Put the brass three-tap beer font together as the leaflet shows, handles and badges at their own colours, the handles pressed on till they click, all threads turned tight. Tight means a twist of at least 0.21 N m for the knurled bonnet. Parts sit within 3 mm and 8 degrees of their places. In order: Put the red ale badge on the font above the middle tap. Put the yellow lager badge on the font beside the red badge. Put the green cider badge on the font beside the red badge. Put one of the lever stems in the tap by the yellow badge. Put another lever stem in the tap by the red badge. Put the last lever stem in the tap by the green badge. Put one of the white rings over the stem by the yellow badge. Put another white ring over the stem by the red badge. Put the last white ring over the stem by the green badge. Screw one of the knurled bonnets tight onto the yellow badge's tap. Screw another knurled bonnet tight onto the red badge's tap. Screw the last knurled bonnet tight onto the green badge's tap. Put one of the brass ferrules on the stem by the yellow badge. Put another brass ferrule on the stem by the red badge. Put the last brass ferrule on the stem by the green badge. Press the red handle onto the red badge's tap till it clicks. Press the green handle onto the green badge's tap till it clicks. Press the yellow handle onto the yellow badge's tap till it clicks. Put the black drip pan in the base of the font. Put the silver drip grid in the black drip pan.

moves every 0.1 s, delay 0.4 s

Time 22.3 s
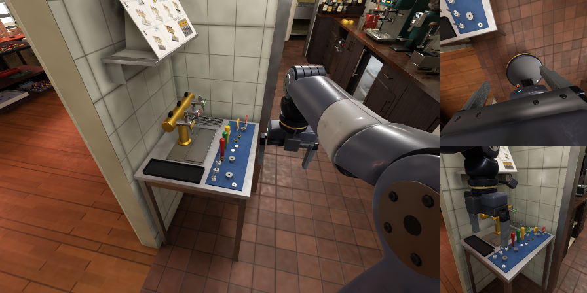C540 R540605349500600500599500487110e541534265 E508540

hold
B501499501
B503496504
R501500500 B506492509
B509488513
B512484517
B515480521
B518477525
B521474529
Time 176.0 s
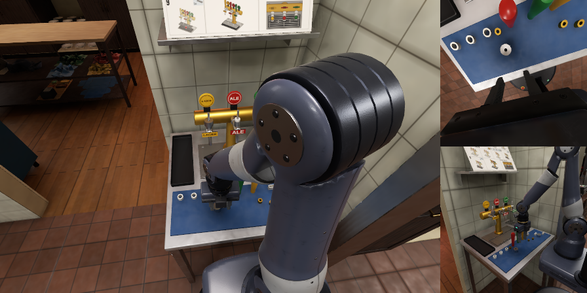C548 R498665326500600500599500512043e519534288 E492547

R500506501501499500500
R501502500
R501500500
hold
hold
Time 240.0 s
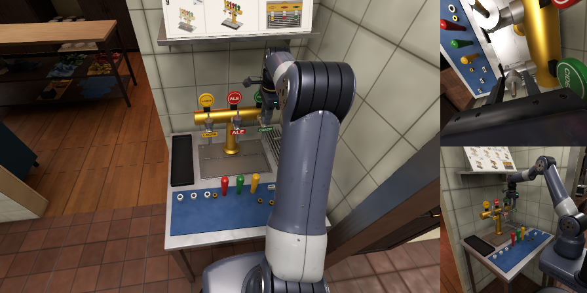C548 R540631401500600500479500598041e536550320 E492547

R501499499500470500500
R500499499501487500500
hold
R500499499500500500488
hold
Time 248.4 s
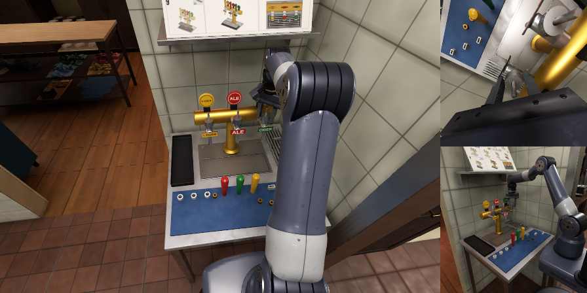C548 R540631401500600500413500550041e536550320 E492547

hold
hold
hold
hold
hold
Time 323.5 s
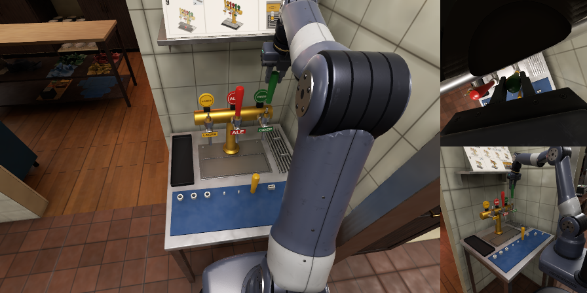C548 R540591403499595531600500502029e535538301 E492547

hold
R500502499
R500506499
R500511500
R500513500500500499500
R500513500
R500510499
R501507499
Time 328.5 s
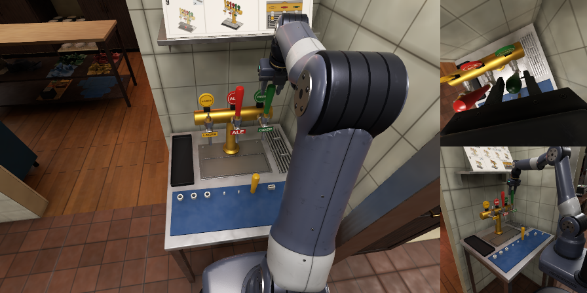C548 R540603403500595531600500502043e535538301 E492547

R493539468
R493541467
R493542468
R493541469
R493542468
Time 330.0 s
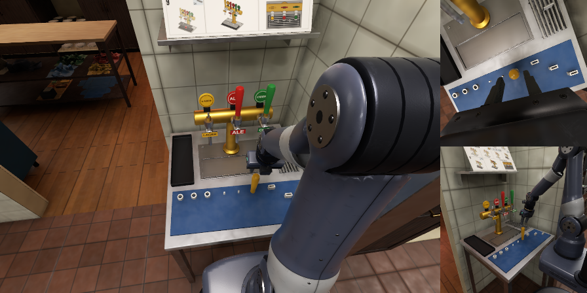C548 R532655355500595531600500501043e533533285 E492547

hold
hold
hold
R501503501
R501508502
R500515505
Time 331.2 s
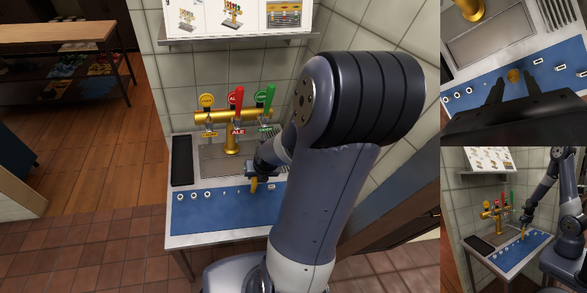C548 R532665356499595531600500501043e532536296 E492547

hold
hold
R501500500500500500478
hold
hold
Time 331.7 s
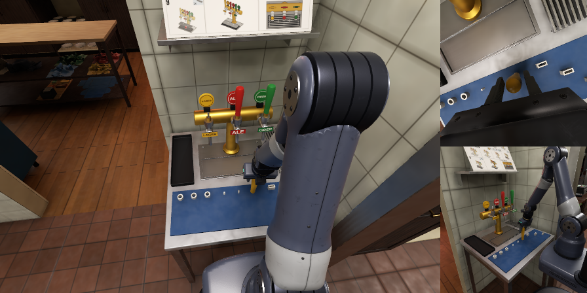C548 R531671358500595531600500501043e532539304 E492547

R500499499
hold
hold
hold
hold
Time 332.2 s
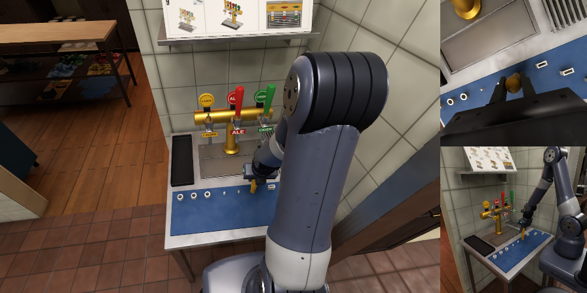C548 R531671358500595531600500501029e532539304 E492547

R500494500
R500487500
R496477503500499500500
R491468507500498500500
R484460512500497500500
R479457515500497500500
R477457517500497500500
R476455519500496500500
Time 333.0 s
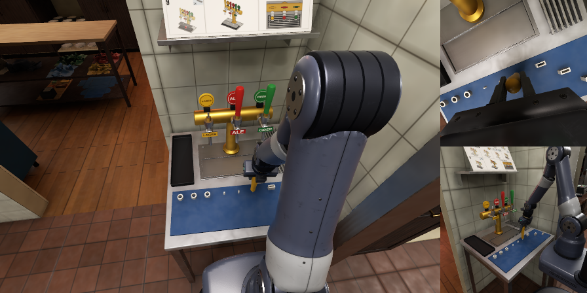C548 R531666359499595531600500502029e532537299 E492547

R476457518500496500500
R476456518500496501500
R477456517500496501500
R477456518500496500500
R476456519500496500500
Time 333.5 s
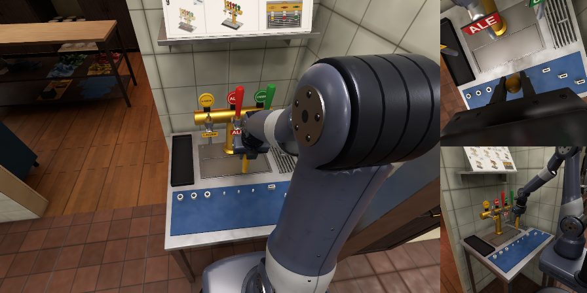C548 R520644367498595531600500508029e530533286 E492547

R476456518500496500500
R476456518501496500500
R477457518501496500500
R476458519500496501500
R475462519500496501500
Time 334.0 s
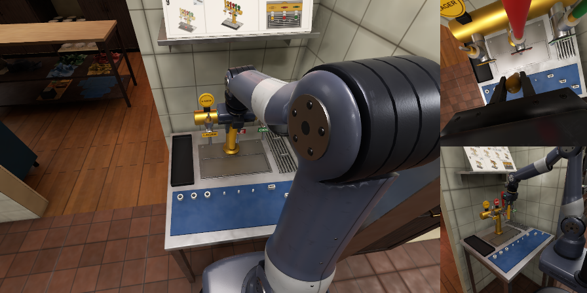C548 R507620377496595530599500515029e528532283 E492547

R475470521500496500500
R478478522500496500500
R486488519
R494495512
R499498505
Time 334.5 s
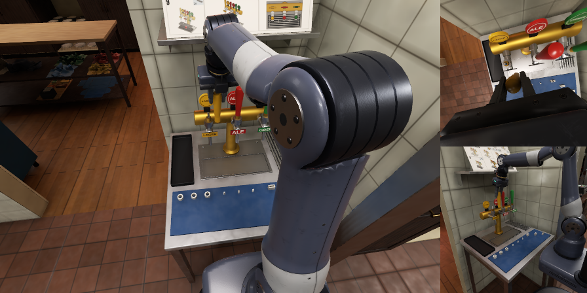C548 R491595388493595530597500523029e523535292 E492547

R500499502
R501499500
hold
hold
hold
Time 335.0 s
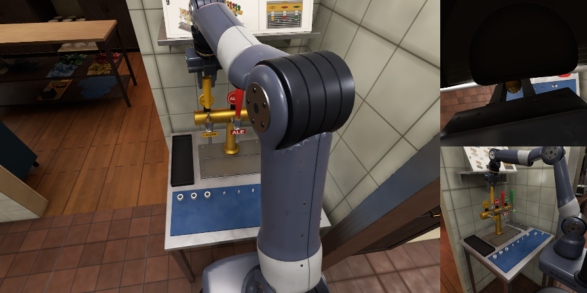C548 R486591395492595529597500526029e520538299 E492547

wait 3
R501502499
R501506500
R501511500
R501514500
R501513500
R501510499
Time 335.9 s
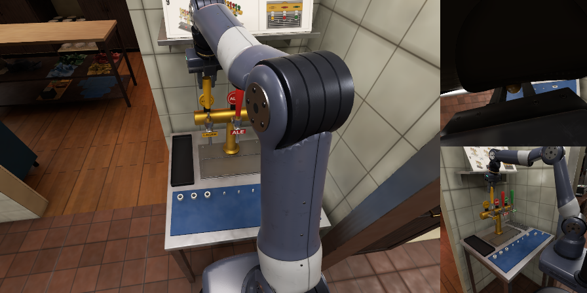C548 R486592395492595530597500526029e520538299 E492547

R501507499
R501505499
hold
hold
hold
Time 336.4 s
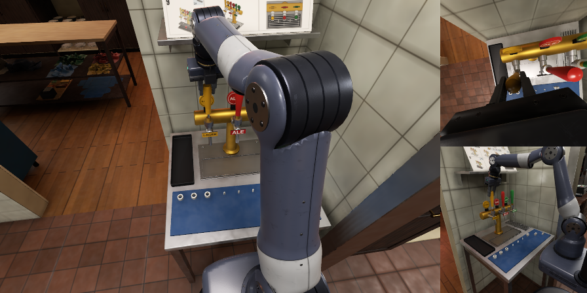C548 R486598395492595530597500526029e520538299 E492547

R501502499
R501506499
R500509499
R500510499
R500509500
R501511500
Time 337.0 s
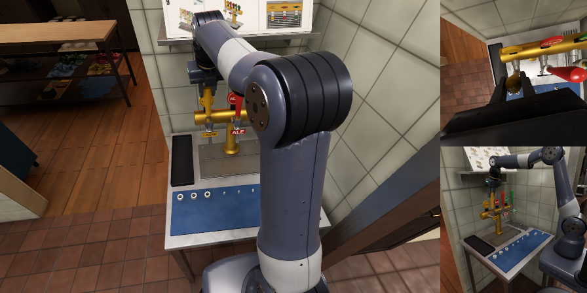C548 R486600396492595530597500526029e520538299 E492547

R501513500
R500515500
R500515501
hold
hold
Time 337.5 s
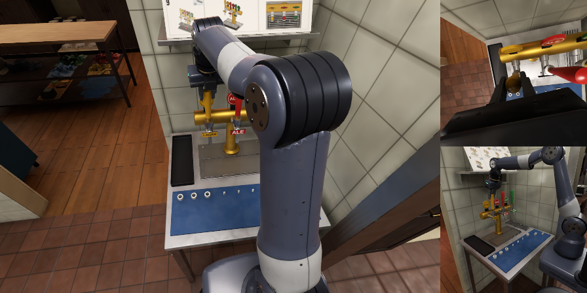C548 R485603396492595531597500526029e520538300 E492547

hold
R501512500
R501510500
R501506499
R501501499
R501499499
R501497499
R501496499
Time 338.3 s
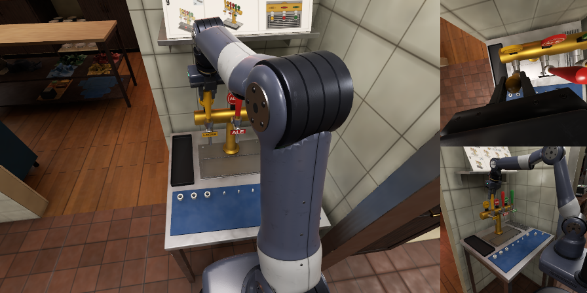C548 R485603396492595531597500526029e520538299 E492547

hold
hold
R501498499
R501499499500500500514
hold
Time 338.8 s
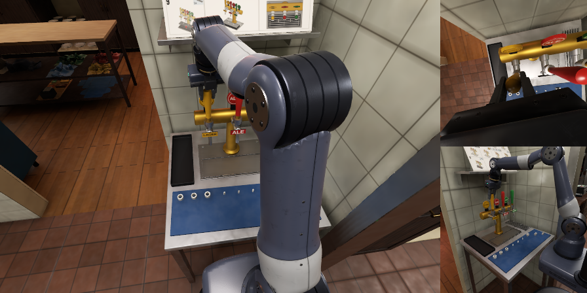C548 R486602395492595530597500526029e520538299 E492547

R501500499
hold
hold
hold
hold
R502499493
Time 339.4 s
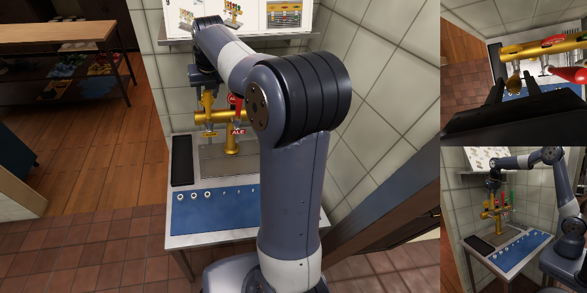C548 R486602396492595530597500526043e520538299 E492547

R504499486500500500487
R505501477500498500500
R503506473500495500500
R499515474500490499500
R495525479499486499500
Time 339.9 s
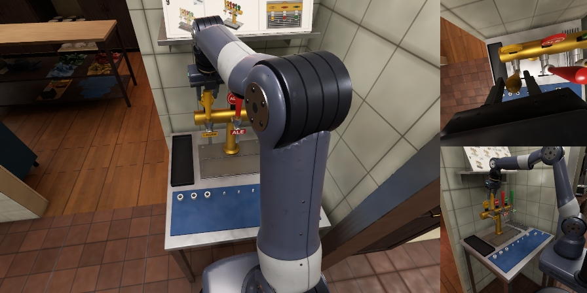C548 R486603395492595529597500526043e520538299 E492547

R493532481499483498500
R492534482499482498500
R492534482499482499500
R492534482498482499500
R491533482498482498500
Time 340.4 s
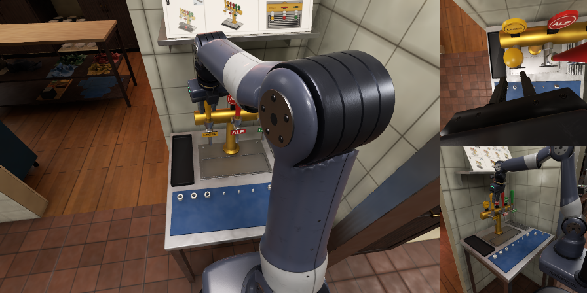C548 R486609383489595528592499539030e523535290 E492547

R491532483499482498500
R492533483499482499500
R492533484499483499500
R491533487499483499500
R490533490499483499500
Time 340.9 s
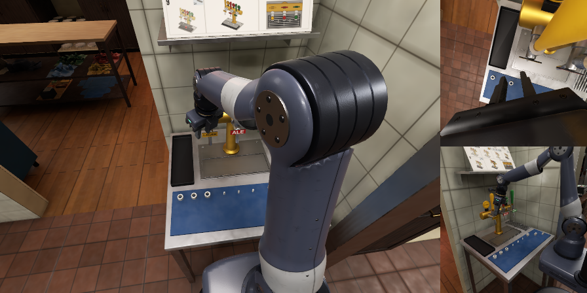C548 R481627373484596521574498567030e521535291 E492547

R491534492499483498500
R490533494499482498500
R490533495499482499500
R490533495499482499500
R490533495499482498500
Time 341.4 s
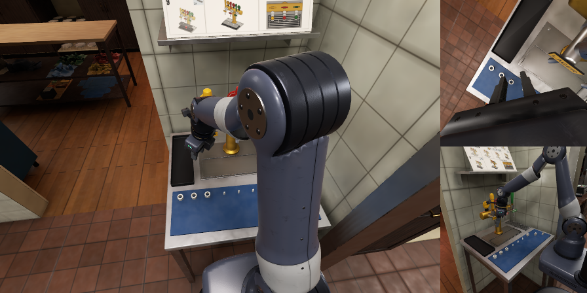C548 R475648365481597513545497589030e516539299 E492547

R490532495499483498500
R490533495499483499500
R491532496499483499500
R492528500499485499500
R492522503499489499500
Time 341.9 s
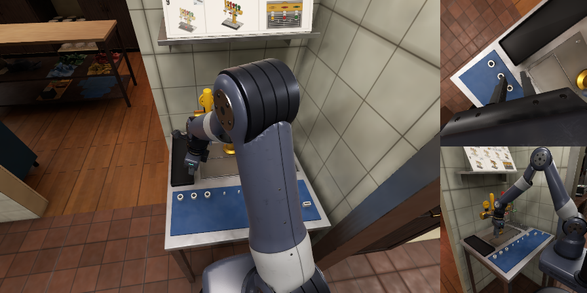C548 R470666363481598504513498599030e507547311 E492547

R495514505500493500500
R498506506
R501501505
R501499502
hold
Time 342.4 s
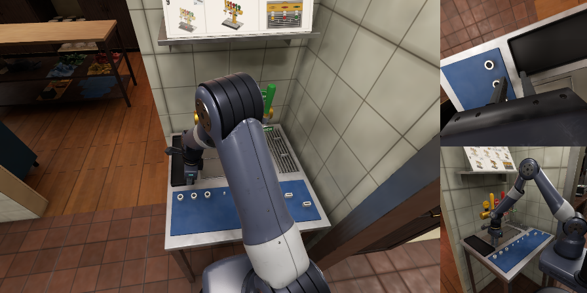C548 R465680362483599498488500599030e501556319 E492547

hold
R500503500
R499508500
R498514500
R498517501
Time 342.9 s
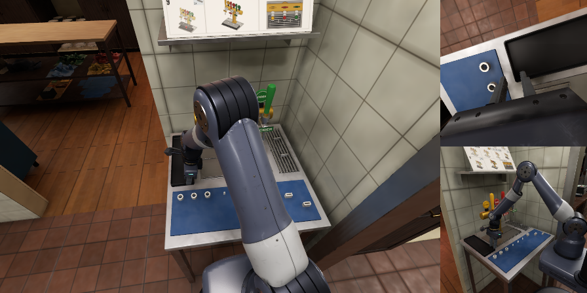C548 R464682364483598497485500599030e501558321 E492547

R499514501500501500500
R500509500
hold
R501501499
R501499499500500500470
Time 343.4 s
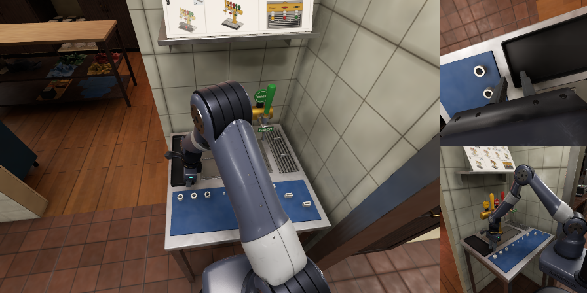C548 R463689365483599497485500599030e499562324 E492547

hold
R501499499
hold
hold
hold
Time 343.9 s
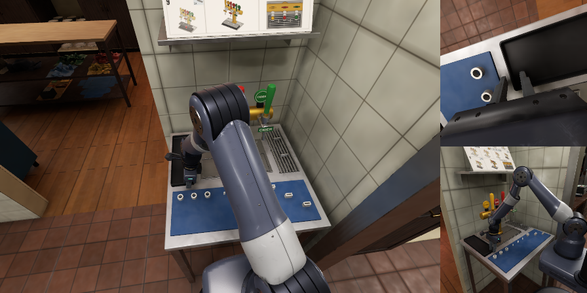C548 R463690365483599497486500599024e498563325 E492547

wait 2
R501496500
R501491499
R502485495500502500500
R502482490501505500500
R504482479502510500500
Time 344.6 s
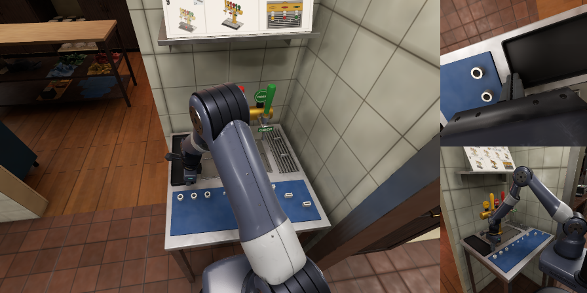C548 R463690365483599497486500599002e498563325 E492547

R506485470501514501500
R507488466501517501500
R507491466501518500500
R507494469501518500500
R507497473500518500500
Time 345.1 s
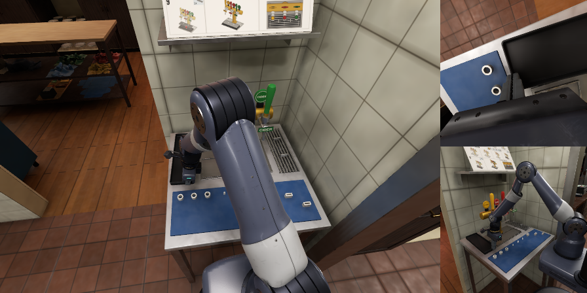C548 R464684360484599499495500600002e500557319 E492547

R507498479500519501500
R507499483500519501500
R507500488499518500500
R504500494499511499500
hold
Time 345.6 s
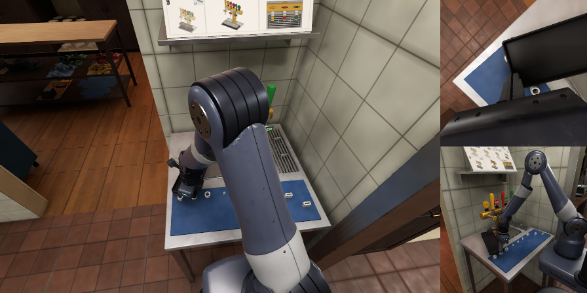C548 R468680343484599505528500596002e501548308 E492547

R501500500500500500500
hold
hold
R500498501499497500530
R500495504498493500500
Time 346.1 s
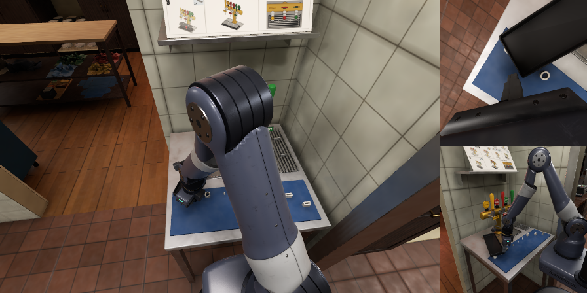C548 R470680338486599508551500586000e501546305 E492547

R500493507497488500500
R500492509497486500500
R500493507497488500500
R500495504498491500500
R501497502499495500500
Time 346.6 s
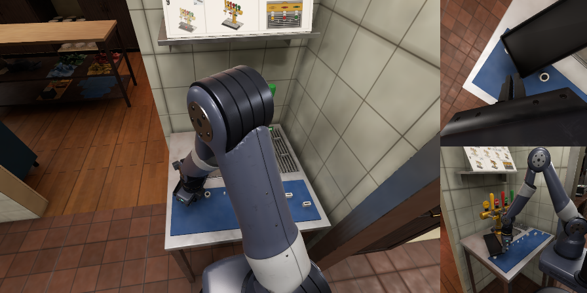C548 R470679340485599505544502590015e503546306 E492547

hold
R501499500
R500499500
hold
hold
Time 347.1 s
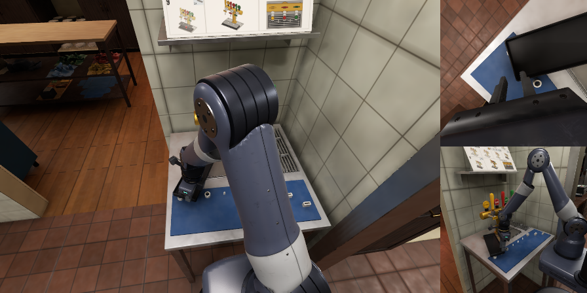C548 R470676342485599499529505596030e504546307 E492547

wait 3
R500504500500500501500
R498508501
R497514501501500502500
R497518501
R499515500
R500509500
hold
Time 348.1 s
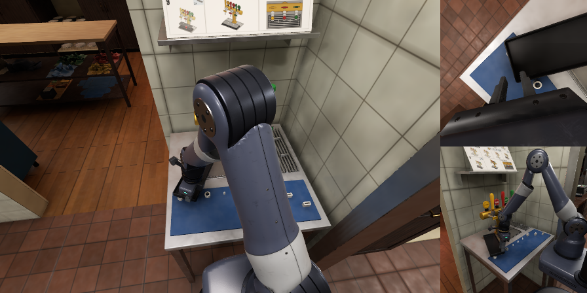C548 R469678343484599499529506596030e503547308 E492547

hold
R501499500500501501470
hold
R501500499500500500500
hold
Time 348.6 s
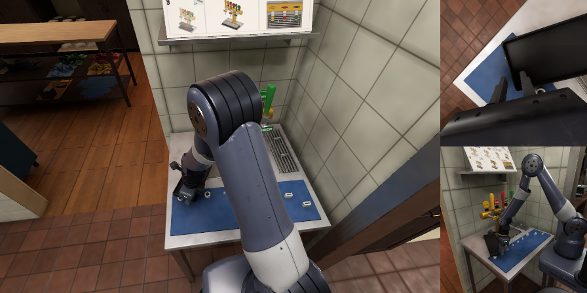C548 R468685343483599500529505596030e500551312 E492547

hold
hold
hold
hold
R501496499
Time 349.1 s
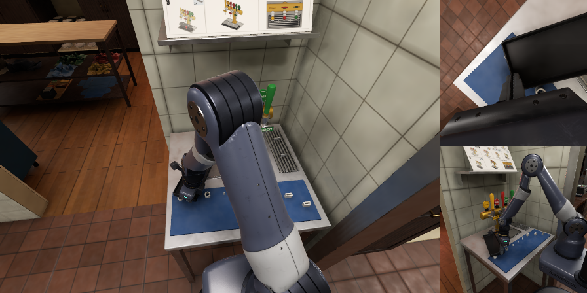C548 R468685343483598500529505596003e500551312 E492547

R501491498
R501486495501502500500
R501484492501504500500
R501485489501509500500
R501490488501513500500
R502494489502516499500
R503496492502518499500
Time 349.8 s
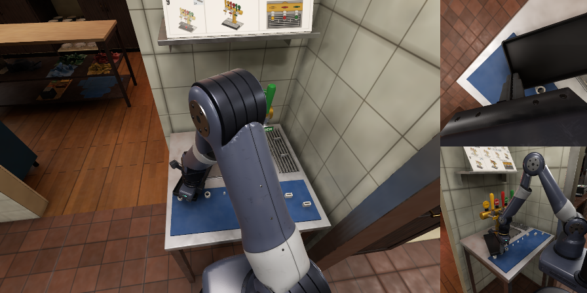C548 R468682342483598499530506595002e501549310 E492547

R504498496501518500500
R506498502501517500500
R510499510501517499500
R511499518502518499500
R513499530502518499500
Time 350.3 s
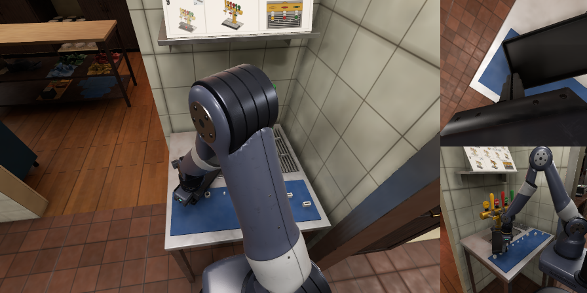C548 R469677337484599505553504584002e503545303 E492547

R513499539502518499500
R513501545502518499500
R511503547502518499500
R508506545502517499500
R506509543502517499500
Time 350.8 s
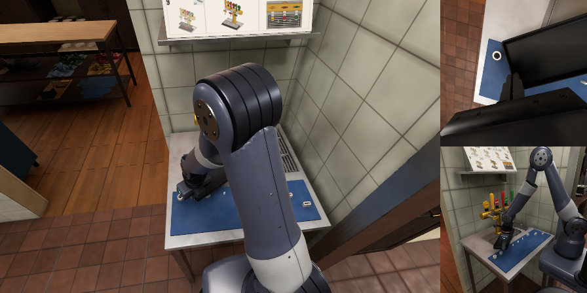C548 R473677344488599511578503562002e504545305 E492547

R505511537501516498500
R505511533501515498500
R503507523502510499500
R502504513501506499500
R501501506
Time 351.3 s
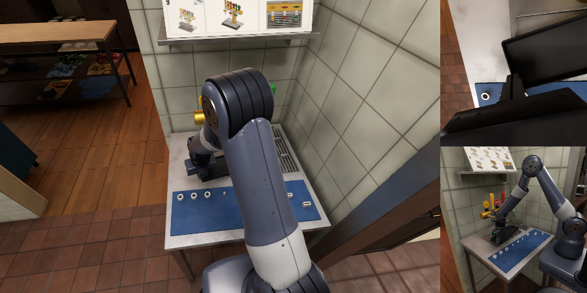C548 R477680369493599516595502532002e505553317 E492547

hold
hold
hold
hold
R501499499500501499500
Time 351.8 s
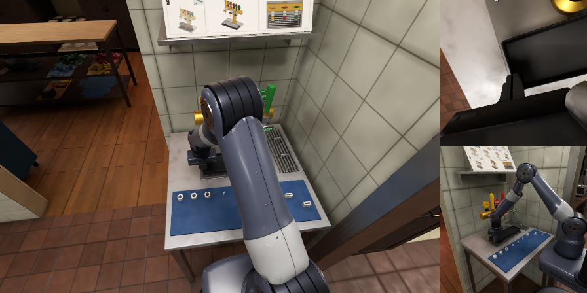C548 R478684380497599517599500515002e503560324 E492547

hold
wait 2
R503500500503500499500
R504502500506501498500
R503504501507501498500
R502504501506500498500
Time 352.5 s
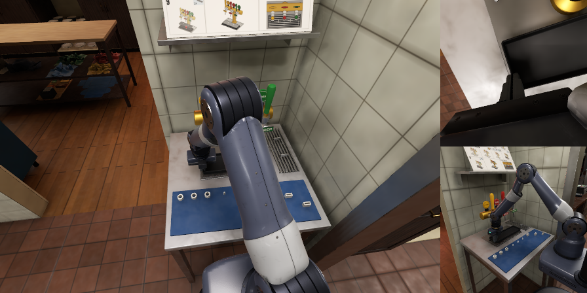C548 R478684380497599517599500515002e503560324 E492547

R502504500504500498500
R501504500
R500504499
R499502499
R499500499
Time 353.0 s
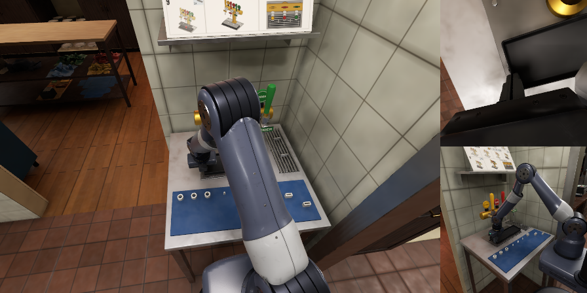C548 R479687381499597525599497514002e502560324 E492547

R499499499500500500500
R500499499500500501500
R501499499500500502500
R501499498
R501499496
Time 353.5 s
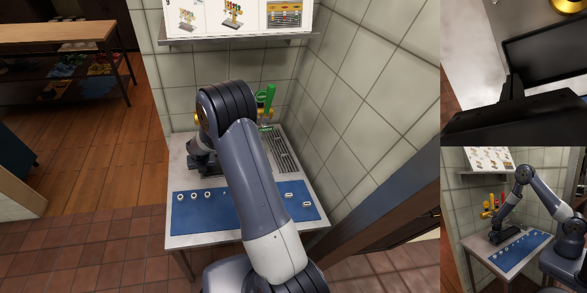C548 R478688380500597526599496514002e501561324 E492547

R502499495
R502499496499501500500
R502499497496501499500
R502500497494501499500
R502501498494501499500
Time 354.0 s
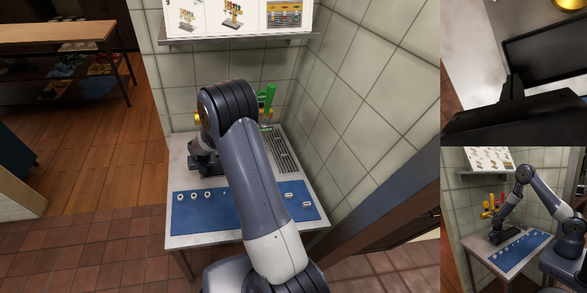C548 R478689379497597526599499514002e501561324 E492547

R502501499495500499500
R502500500
hold
hold
hold
